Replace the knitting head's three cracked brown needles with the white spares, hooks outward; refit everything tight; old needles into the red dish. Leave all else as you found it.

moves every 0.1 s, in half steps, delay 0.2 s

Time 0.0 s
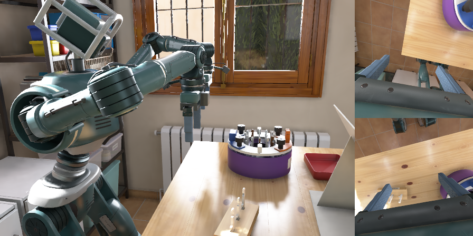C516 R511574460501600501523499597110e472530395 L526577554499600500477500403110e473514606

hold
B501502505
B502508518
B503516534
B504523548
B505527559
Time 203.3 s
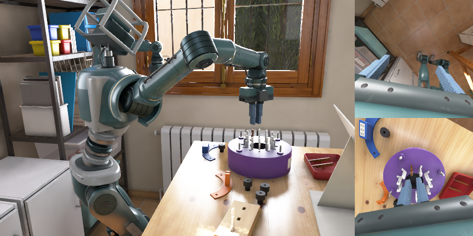C516 R567584511501600499595499532013e516514459 L472577663499600500549500413110e397517665

hold
hold
R502512499
R501528497
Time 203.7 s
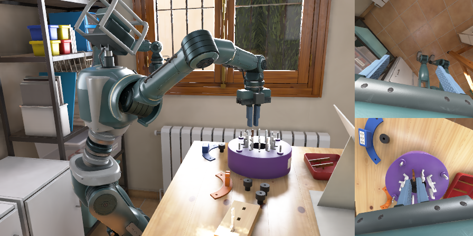C516 R566586513501600500596499527013e516514460 L472577662499600500549500413110e397517665

R500538496
R499536498
R500528500
R500518500500500500487
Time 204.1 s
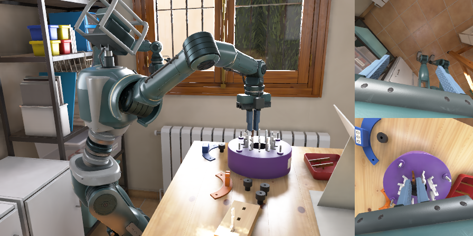C516 R566591512501600500596499527013e517516459 L472577662499600499549500413110e397517665

R500508500
R500502500
hold
R500498500
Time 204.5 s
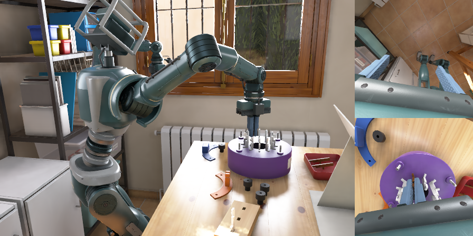C516 R566595512501600500596499527005e518517460 L472577662499600499549500413110e397517665

R500486500
R500470500
R500446500
R500428500
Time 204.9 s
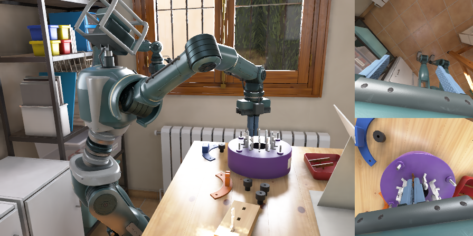C516 R566595512501600500596499527004e518517459 L472577662499600499549500413110e397517665

R500418500499502498500
R506420498499508498500
R530446484498532494500
R555476467500558488500
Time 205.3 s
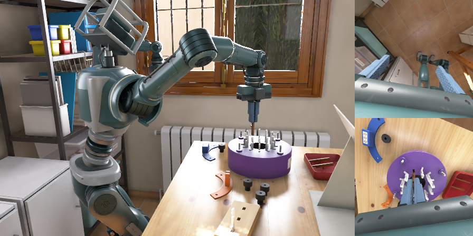C516 R566579512502600500596498527004e514513459 L472577662499600499549500413110e397517665

R572498457502574485500
R581510451503578482500
R585518451504580481500
R587524450507580481500
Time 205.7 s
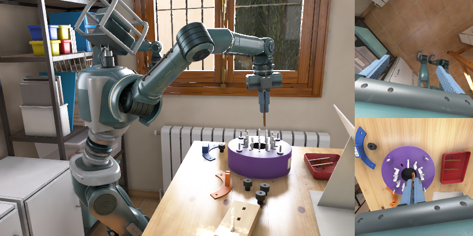C516 R577572506508600499599492488004e513510462 L472577662499600499549500413110e397517665

R586528448509578480500
R586532448510578479500
R585534451515578479500
R585538451518578479500
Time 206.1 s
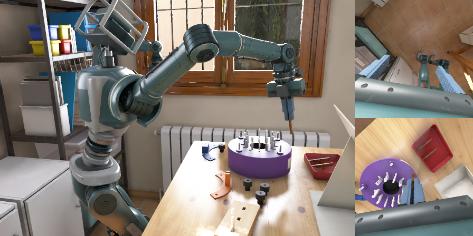C516 R593576496518598496578484439004e518511466 L472577662499600499549500413110e397517665

R582544450519576478500
R580550454519574478500
R568552462519564481500
R552550470516548485500
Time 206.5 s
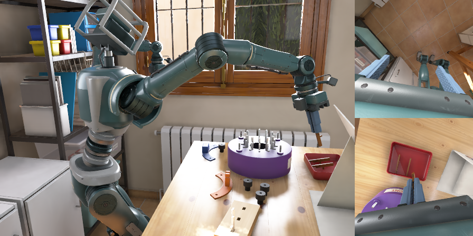C516 R612583484529596494527486405004e526518471 L472577662500600500549500413110e397517665

R530540481511528491500
R514528491504510495500
R504514500
hold
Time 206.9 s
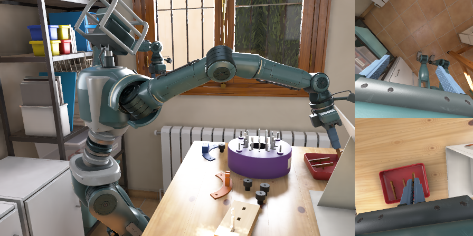C516 R625595476537593492482499402004e532527474 L472577662499600500549500413110e397517665

hold
hold
R497512499498500494500
R497524499497500488500
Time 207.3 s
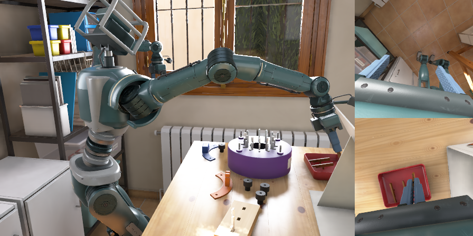C516 R626597476538592492482499402004e533527474 L472577662499600499549500413110e397517665

R494534499497500483500
R493534500497500481500
R494528502498500482500
R496520500497500488520
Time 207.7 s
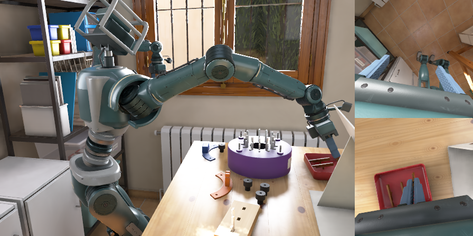C516 R625602476547588490482499402004e531525473 L472577662499600499549500413110e397517665

R497512499498500494500
hold
hold
hold
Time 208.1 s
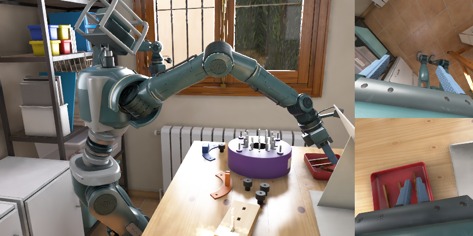C516 R624606476554584489482499402014e530523474 L472577662499600499549500413110e397517665

hold
hold
hold
R496484505499498503504
